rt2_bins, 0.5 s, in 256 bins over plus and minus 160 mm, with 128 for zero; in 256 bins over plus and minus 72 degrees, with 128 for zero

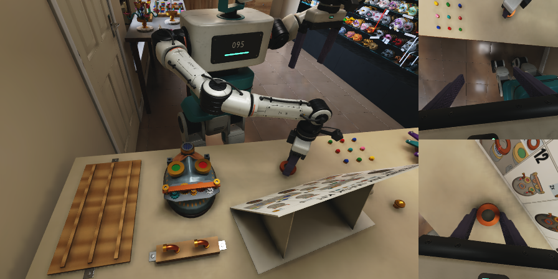R 484 97 17, 0 0 -100, 63 -78 0, 59. L 260 240 313, 0 0 -100, 0 -100 0, 128. Base. Camera 791 -383 610, -65 29 -70, 38 93 4

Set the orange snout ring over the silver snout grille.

0 124 119 165 128 128 128 149 128 128 128 128 128 128 0 128 128 128
